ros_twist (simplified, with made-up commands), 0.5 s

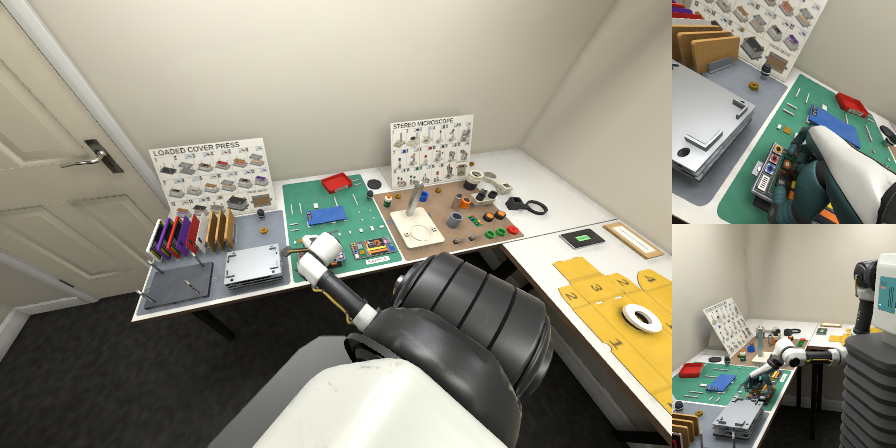R 422 -305 812, 11 18 -98, 84 -54 -1, 28, tips 16 17 107, 16 77 107, 6 43 74, -10 41 66, -21 39 59. Base. Head -47 49. Camera 48 -61 1505, 45 -48 -76, -73 -69 1

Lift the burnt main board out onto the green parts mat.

twist: {linear: {x: -0.002, y: 0.000, z: -0.006}, angular: {x: 0.00, y: 0.00, z: 0.00}}
gripper: {position: 0.027}
thumb: {thumb_x: 0.001, thumb_y: 0.005, thumb_z: 0.000}
index: {index_x: 0.001, index_y: -0.005, index_z: 0.000}
middle: {middle_x: 0.000, middle_y: 0.000, middle_z: 0.000}
ring: {ring_x: 0.000, ring_y: 0.000, ring_z: 0.000}
little: {little_x: 0.000, little_y: 0.000, little_z: 0.000}
cmd_vel: {linear: {x: 0.000, y: 0.000}, angular: {z: 0.000}}
head: {pan: 0.00, tilt: 0.00}
